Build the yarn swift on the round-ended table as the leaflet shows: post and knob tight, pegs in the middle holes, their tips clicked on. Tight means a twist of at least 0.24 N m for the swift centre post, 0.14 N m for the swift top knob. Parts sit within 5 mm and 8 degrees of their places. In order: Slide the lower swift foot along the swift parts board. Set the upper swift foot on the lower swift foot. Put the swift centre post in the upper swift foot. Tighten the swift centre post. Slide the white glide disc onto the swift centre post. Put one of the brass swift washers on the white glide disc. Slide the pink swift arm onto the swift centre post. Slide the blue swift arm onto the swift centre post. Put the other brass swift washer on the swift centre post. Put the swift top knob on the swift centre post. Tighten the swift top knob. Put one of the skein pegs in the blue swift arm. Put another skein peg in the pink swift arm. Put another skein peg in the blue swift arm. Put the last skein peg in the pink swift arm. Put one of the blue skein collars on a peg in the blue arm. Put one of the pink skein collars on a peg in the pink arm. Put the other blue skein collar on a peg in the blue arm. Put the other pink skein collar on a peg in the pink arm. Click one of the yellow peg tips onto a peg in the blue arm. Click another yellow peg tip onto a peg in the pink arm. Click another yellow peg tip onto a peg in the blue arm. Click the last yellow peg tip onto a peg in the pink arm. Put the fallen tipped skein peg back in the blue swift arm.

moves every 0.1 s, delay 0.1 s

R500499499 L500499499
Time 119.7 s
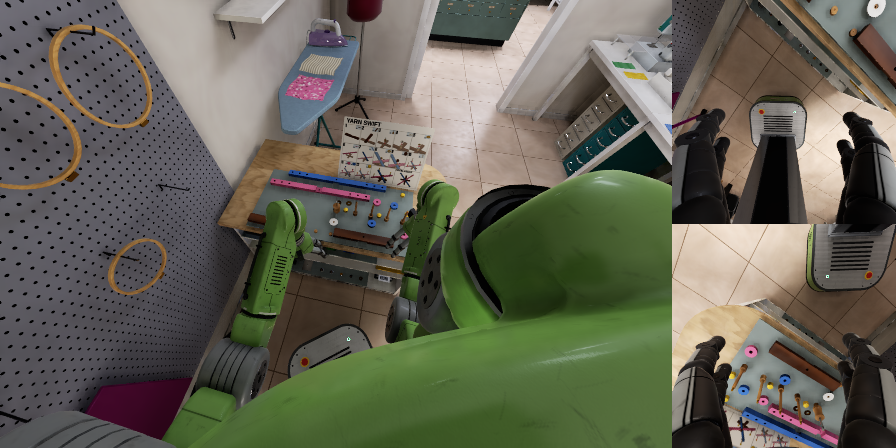C559 R560670333500600500409500458126t518426647i518574647m482574647r482426647e536624262 L469665315500600500591500542126t518574647i518426647m482426647r482574647e451617241

hold
Re500506501 Le500499500
hold
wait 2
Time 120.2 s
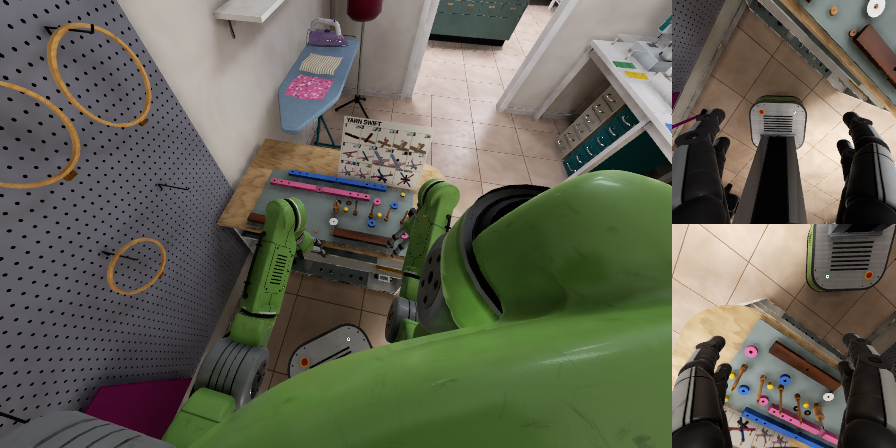C559 R560669333500600500409500458126t518426647i518574647m482574647r482426647e536624262 L469664315500600500591500542126t518574647i518426647m482426647r482574647e451616241

hold
B501500499
B504501492
B511504481
B519506467
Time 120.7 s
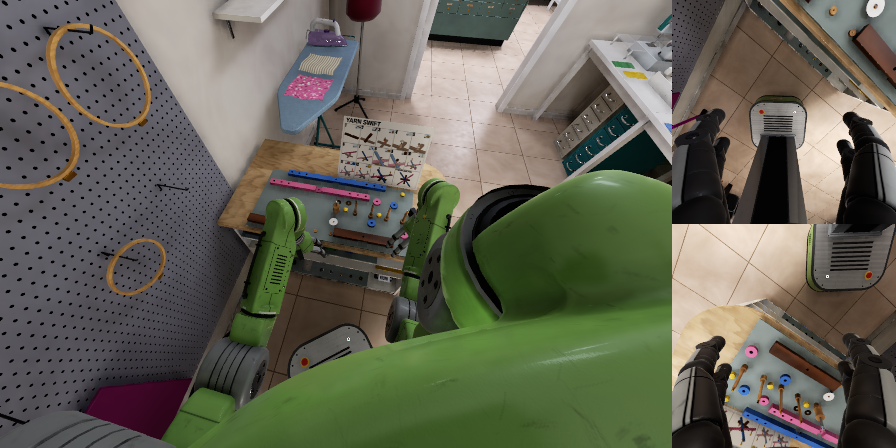C559 R560669334500600500409500458126t518426647i518574647m482574647r482426647e536624263 L468664315500600500591500542126t518574647i518426647m482426647r482574647e451616243

B527508454
B533509444
B539511435
B543511428
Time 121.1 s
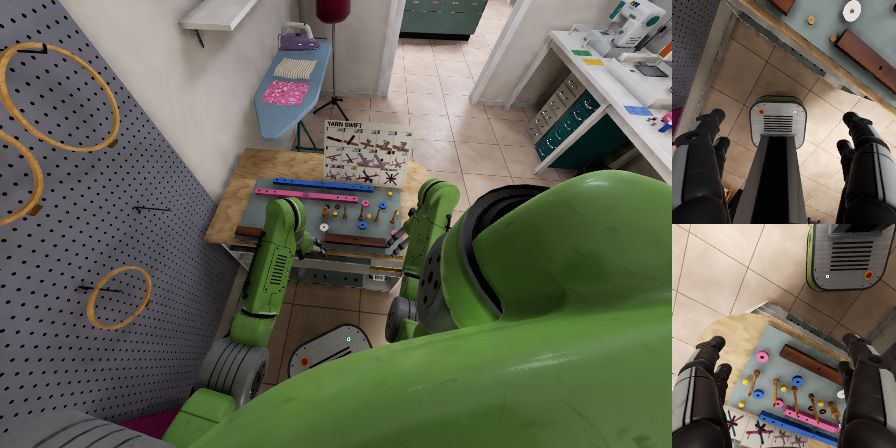C559 R560669334500600500409500458126t518426647i518574647m482574647r482426647e536625264 L468664315500600500591500542126t518574647i518426647m482426647r482574647e450616245

B545511423
B546511422
L501500499 B545512423
B544512425
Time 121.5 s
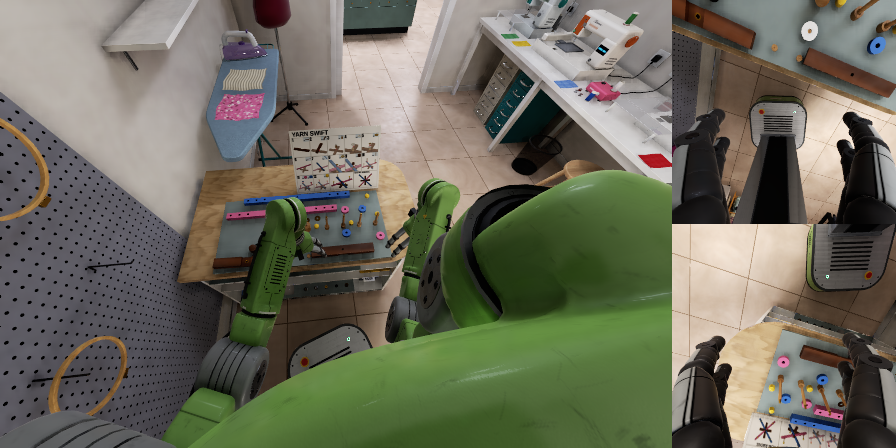C559 R560669333500600500409500458126t518426647i518574647m482574647r482426647e536624263 L469664315500600500591500542126t518574647i518426647m482426647r482574647e451616244

B540511430
B536509439
B530508449
B523507460
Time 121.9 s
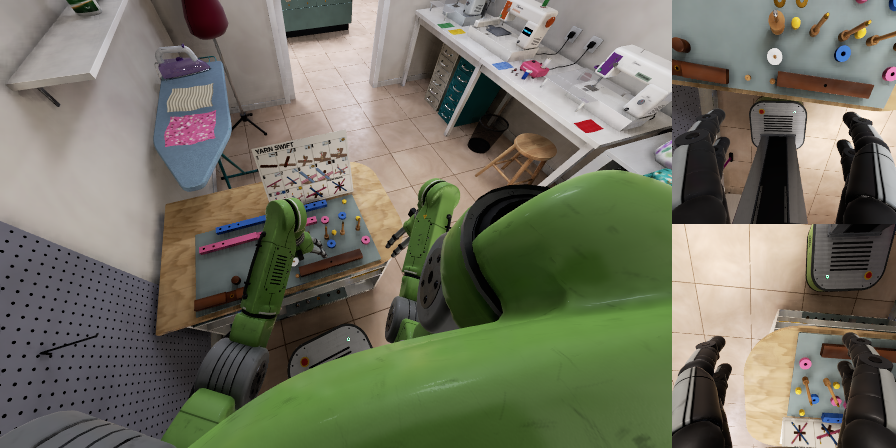C559 R560669333500600500409500458126t518426647i518574647m482574647r482426647e537624262 L469664314500600499591500542126t518574647i518426647m482426647r482574647e452616242

B515505473
B508502487
hold
hold
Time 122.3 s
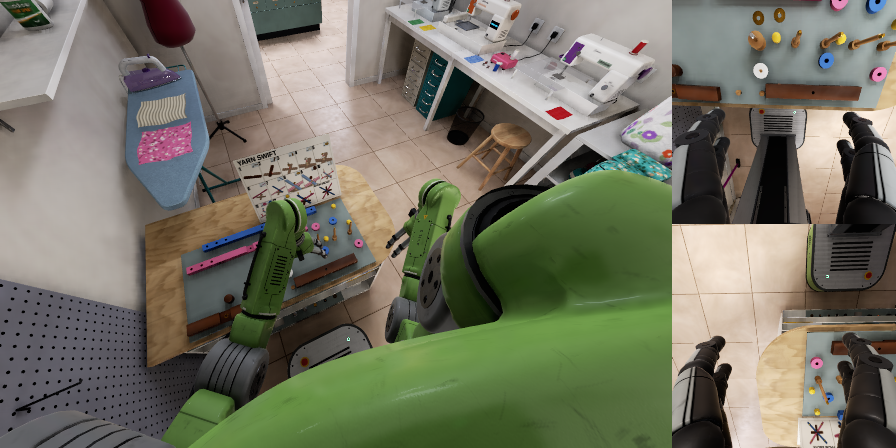C559 R560670333500600500409500458126t518426647i518574647m482574647r482426647e537624261 L469664314500600499591500542126t518574647i518426647m482426647r482574647e452616240

hold
hold
hold
R499500500 L499501500
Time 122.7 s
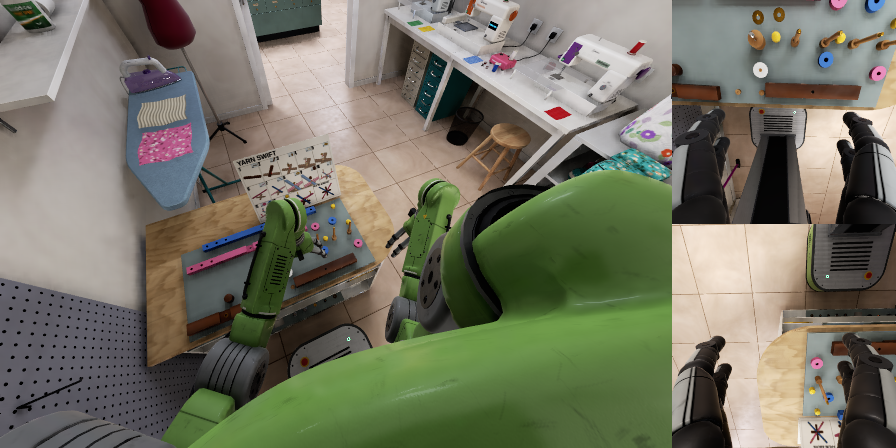C559 R560670334500600500409500458126t518426647i518574647m482574647r482426647e536624263 L468664315500600500591500542126t518574647i518426647m482426647r482574647e451616242

R500504499e500505500 L500504499e500505500
R500511498e500512500 L500510498e500512500
R500518498e500519500 L500518498e500519500
R500523498e500523500 L500524498e500523500
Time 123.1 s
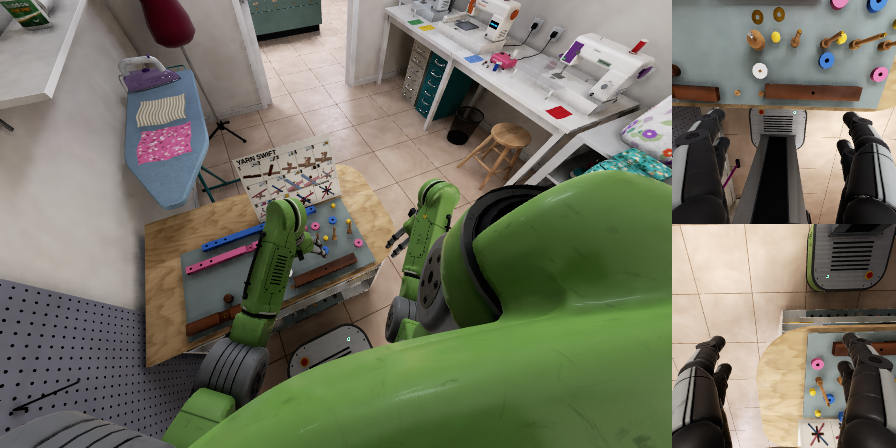C559 R560670333500600500409500458126t518426647i518574647m482574647r482426647e536626262 L469665315500600500591500542126t518574647i518426647m482426647r482574647e451617241

R499528499e500526499 L500529499e500526500
R499527499e500525499 L499528499e500525500
R500523499e500523500 L499523499e500523500
R500520499e500522500 L500520499e500522500
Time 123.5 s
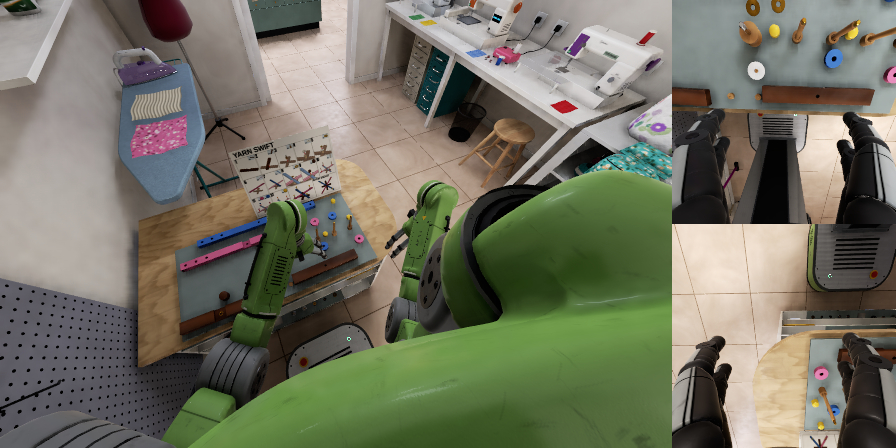C559 R560671333500600500409500458126t518426647i518574647m482574647r482426647e536626262 L469666315500600499591500542126t518574647i518426647m482426647r482574647e451618241

R500521499e500522500 L500521499e500522500
R500521499e500522500 L500522498e500522500
R500521499e500522500 L500521498e500522500
R500521499e500522500 L500521499e500522500
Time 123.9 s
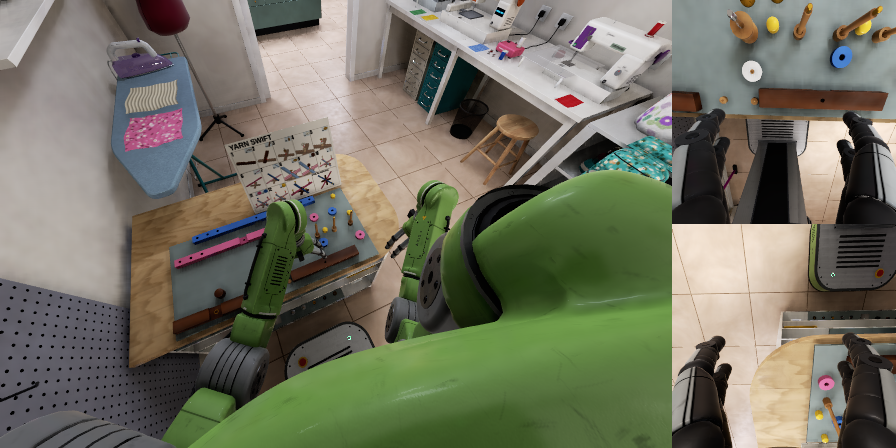C559 R560671333500600500409500458126t518426647i518574647m482574647r482426647e536626262 L469666315500600500591500542126t518574647i518426647m482426647r482574647e451618241

R500520499e500521500 L500520499e500521500
R500516499e500519501 L499516499e500519501
R500509499e500514501 L499509499e500514501
hold
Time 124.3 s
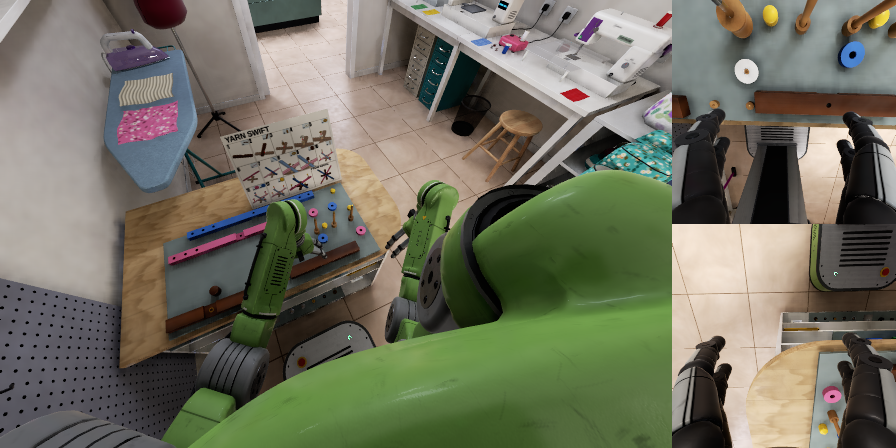C559 R560671333500600500409500458126t518426647i518574647m482574647r482426647e536626262 L469665315500600500591500542126t518574647i518426647m482426647r482574647e451617241

hold
hold
hold
L500500499
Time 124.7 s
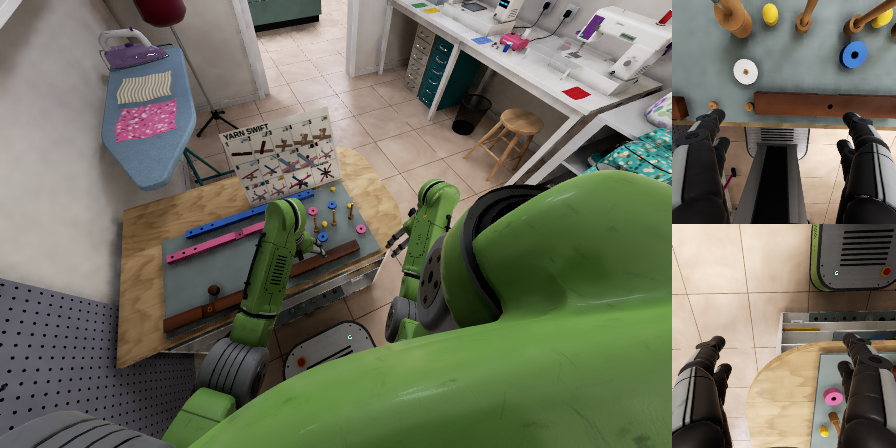C559 R560670333500600500409500458126t518426647i518574647m482574647r482426647e536625262 L468665315500600500591500542126t518574647i518426647m482426647r482574647e451617241

L497500498t500495500i500505500m500505500r500495500
L490501496t500489500i500511500m500511500r500489500
L481503494500499500500t500488500i500512500m500512500r500488500
L474504492t500491500i500511500m500511500r500489500
L471504491500498500500t500494500i500511500m500511500r500489500
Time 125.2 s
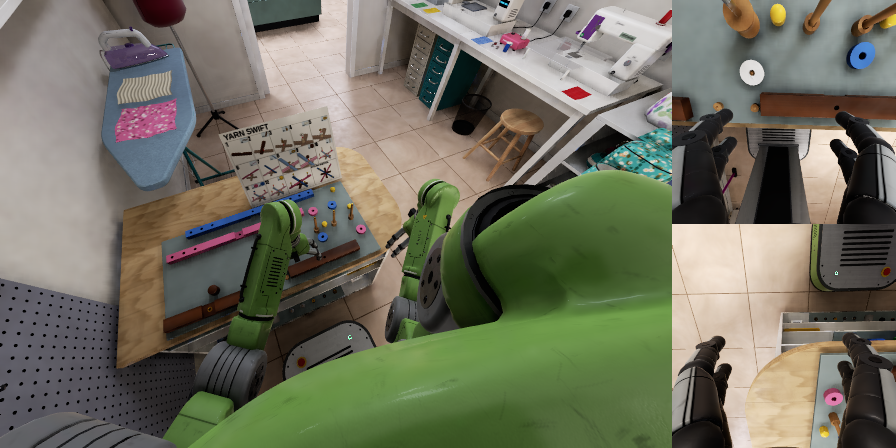C559 R560670333500600500409500458126t518426647i518574647m482574647r482426647e536625262 L463666313500600500591500543108t518562647i518438647m482438647r482562647e449617238

L469504491t500495500i500511500m500511500r500489500
L468504491500498500500t500495500i500511500m500511500r500489500
L467504491t500493500i500511500m500511500r500489500
L466504490500498501500t500492500i500511500m500511500r500489500
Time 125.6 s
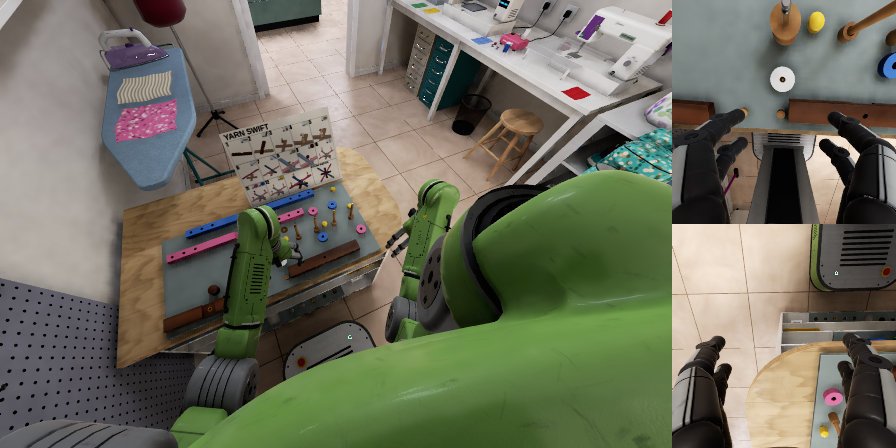C559 R560670333500600500409500458126t518426647i518574647m482574647r482426647e537625262 L450668310501600500589499545088t518555647i518451647m482451647r482549647e447618234

L463506489t500491500i500512500m500512500r500488500
L463506489500498501500t500491500i500512500m500512500r500488500
L465505490t500491500i500512500m500512500r500488500
L466504490500498501500t500492500i500511500m500511500r500489500
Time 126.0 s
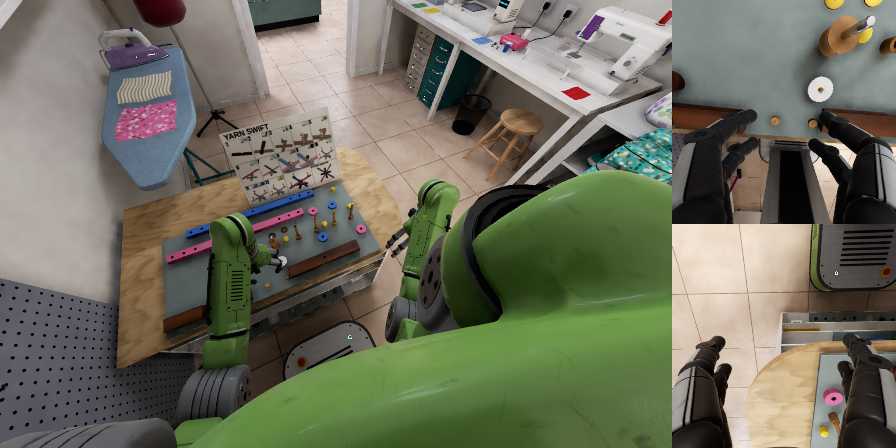C559 R560670333500600500409500458126t518426647i518574647m482574647r482426647e537625262 L435670306501600500588500547062t518543647i518465647m482465647r482535647e445618230

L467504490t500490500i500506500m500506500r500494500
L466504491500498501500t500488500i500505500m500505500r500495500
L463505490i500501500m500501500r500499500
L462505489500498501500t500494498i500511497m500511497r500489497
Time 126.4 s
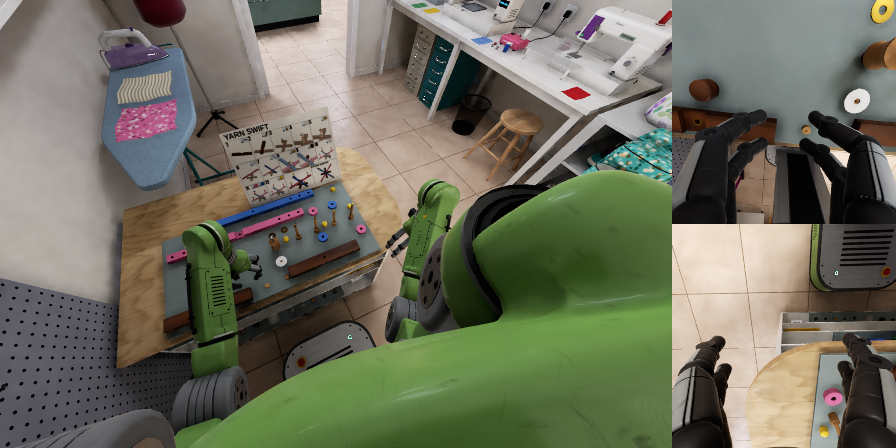C559 R560670333500600500409500458126t518426647i518574647m482574647r482426647e537625262 L421672302500600500587500549040t518530647i518474647m482474647r482526647e444619230

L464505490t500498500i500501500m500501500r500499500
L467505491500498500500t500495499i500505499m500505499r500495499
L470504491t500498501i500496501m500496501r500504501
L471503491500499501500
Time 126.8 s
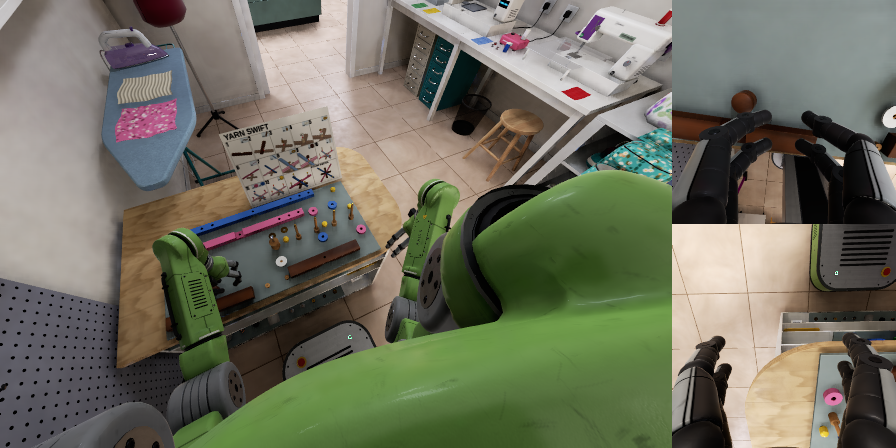C559 R560670333500600500409500458126t518426647i518574647m482574647r482426647e537625262 L406674298501600500586499552030t518525646i518479646m482479646r482521646e441619231

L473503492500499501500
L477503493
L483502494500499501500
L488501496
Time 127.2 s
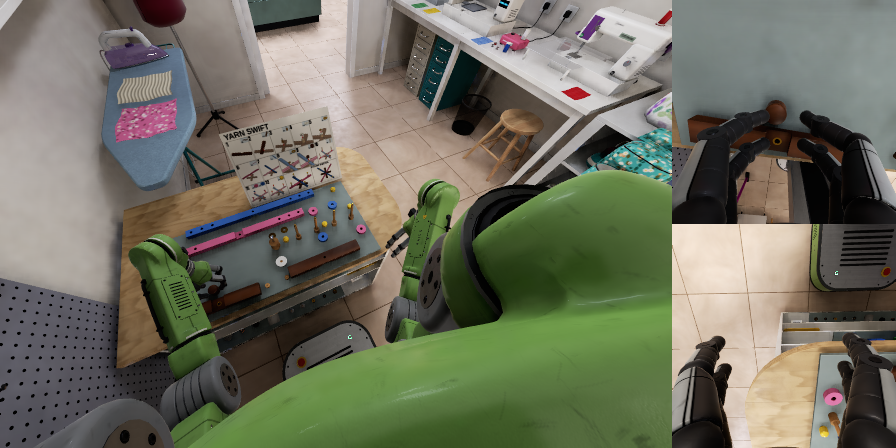C559 R560670333500600500409500458126t518426647i518574647m482574647r482426647e537625262 L395676295501600500585499553033t518525647i518476647m482476647r482524647e439619232

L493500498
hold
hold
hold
